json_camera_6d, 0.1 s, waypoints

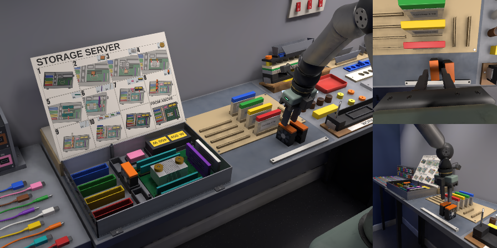R 335 -14 1341, -13 74 66, 82 -30 50, 33. Camera 825, 4 -82 -57
{"arm": {"position": [0.335, -0.014, 1.341], "rotation": [-0.564, -0.598, 0.569, 0.816, -0.298, 0.496], "gripper": 0.033}}

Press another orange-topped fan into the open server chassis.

{"arm": {"position": [0.335, -0.006, 1.346], "rotation": [-0.556, -0.596, 0.579, 0.821, -0.289, 0.492], "gripper": 0.033}}
